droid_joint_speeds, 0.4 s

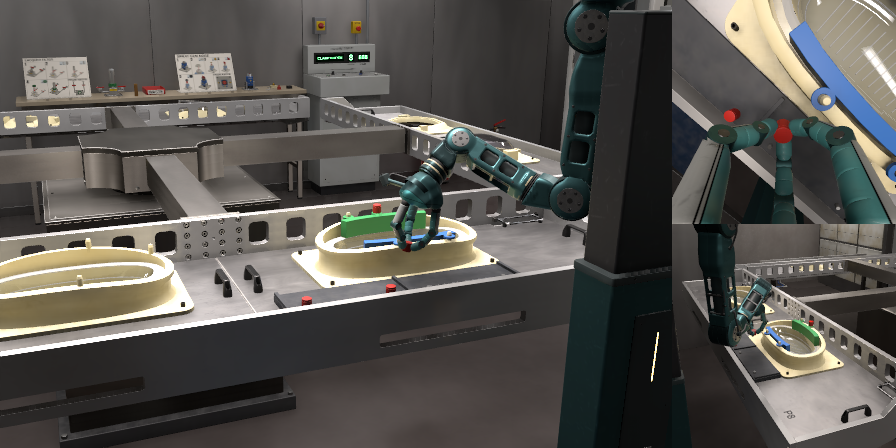R joints -43 -4 121 39 -83 124, 273 290 1003, 8 21 -98, 23 -96 -18, 14, tips 0 -17 151, 13 8 152, -12 7 151. Torso joints 838. Base. Camera -1135 1013 1523, 89 -35 -29, -36 -93 0

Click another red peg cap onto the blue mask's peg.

[0.78, 0.09, 0.32, 0.01, -0.74, 0.23, 0.87, 0.000, 0.000, 0.000, 0.000, 0.000, 0.000, 0.000, 0.000, 0.000, 0.000, 0.000, 0.000, 0.000]
